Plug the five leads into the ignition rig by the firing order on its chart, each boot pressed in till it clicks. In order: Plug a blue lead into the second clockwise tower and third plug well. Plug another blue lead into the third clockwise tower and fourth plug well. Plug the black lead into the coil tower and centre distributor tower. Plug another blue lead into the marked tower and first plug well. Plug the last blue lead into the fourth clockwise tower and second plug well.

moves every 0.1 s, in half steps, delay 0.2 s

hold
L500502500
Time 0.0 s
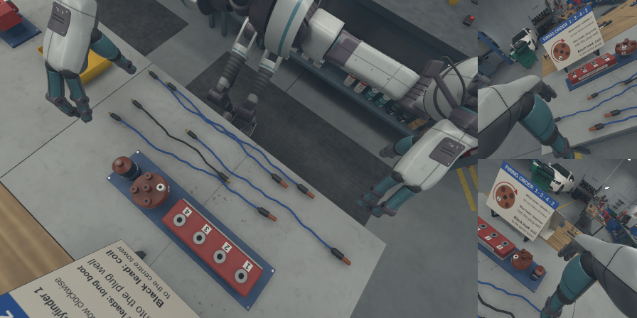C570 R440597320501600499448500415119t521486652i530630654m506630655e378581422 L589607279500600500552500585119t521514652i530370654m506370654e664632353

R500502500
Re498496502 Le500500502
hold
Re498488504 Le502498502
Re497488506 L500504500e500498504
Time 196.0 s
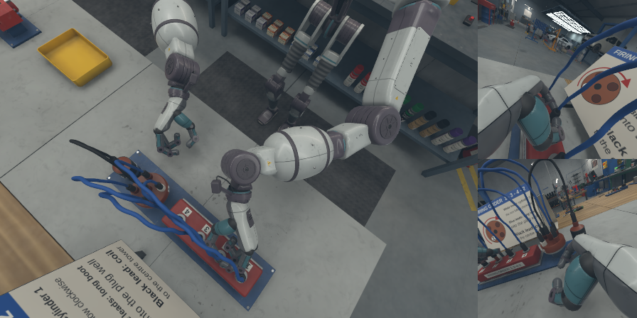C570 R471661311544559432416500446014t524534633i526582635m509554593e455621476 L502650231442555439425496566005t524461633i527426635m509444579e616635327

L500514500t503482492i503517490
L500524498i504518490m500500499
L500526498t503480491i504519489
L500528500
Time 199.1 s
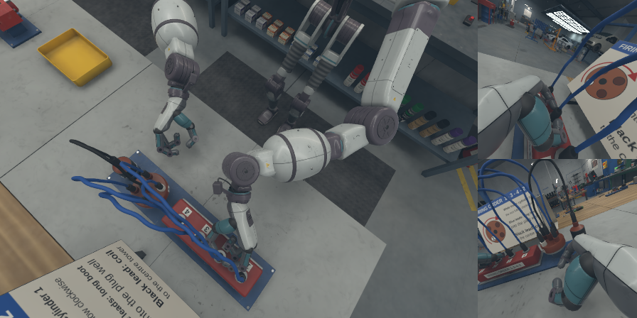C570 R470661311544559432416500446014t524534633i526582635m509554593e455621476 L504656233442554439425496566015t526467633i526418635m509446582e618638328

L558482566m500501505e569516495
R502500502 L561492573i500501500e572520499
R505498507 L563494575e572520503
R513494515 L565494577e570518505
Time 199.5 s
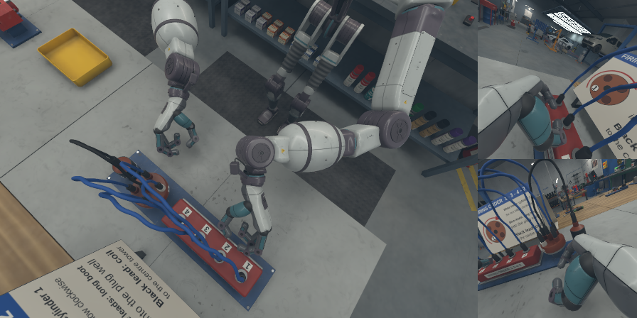C570 R471661311544559432416500446014t524534633i526582635m509554593e455621476 L514650244442554439425496566014t525466633i526417636m509446591e631640327

R520490524 L564492579e568514507
R523488529 L563494577e564512506
R523486529 L557494570e556508508
R520492522 L543496553e542506506
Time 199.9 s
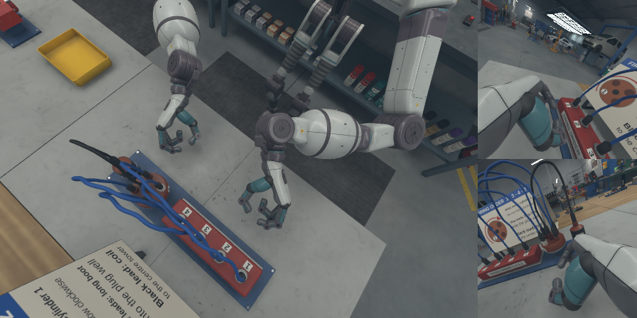C570 R473660314544559432416500446014t524534633i526582635m509554593e454622479 L527649260442554439426496567014t525466633i526418635m508446592e646644328

R513494515 L529496533502498500500e526502505
L515502514
hold
L498502500
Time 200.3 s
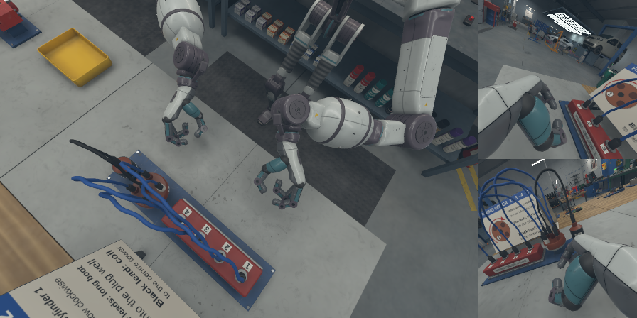C570 R477657319544559432416500446014t524534633i526582635m509554593e454622483 L537647273442554439425495566014t525466633i526418635m508446592e656646329

hold
R500498500
hold
R500500500
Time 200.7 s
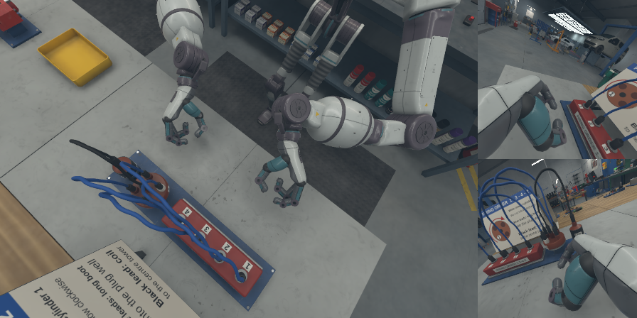C570 R477657319544559432416500446014t524534633i526582635m509554593e454622483 L537647273443555439425495566014t525466633i526418635m508446592e656646329

hold
hold
hold
hold
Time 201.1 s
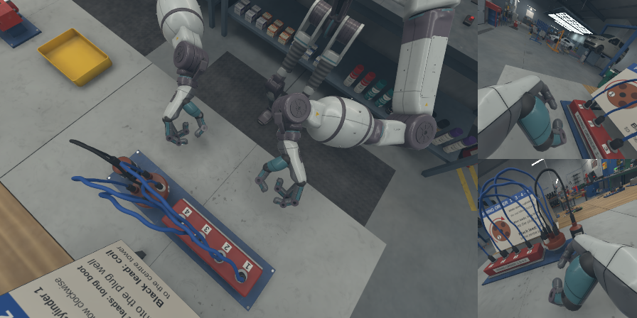C570 R477657319544559432416500446014t524534633i526582635m509554593e454622483 L537647273443555439425495566014t525466633i526418635m508446592e656646329

hold
hold
hold
hold
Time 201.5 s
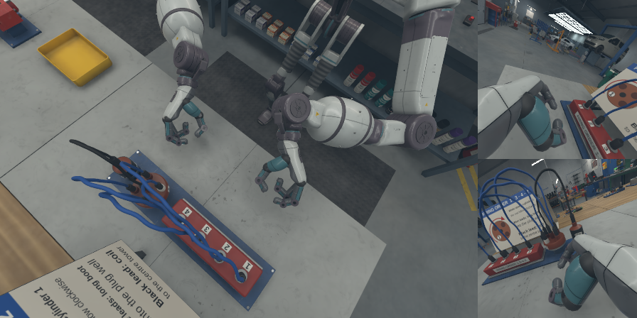C570 R477657319544559432416500446014t524534633i526582635m509554593e454622483 L537647273443555439425495566014t525466633i526418635m508446592e656646329

done
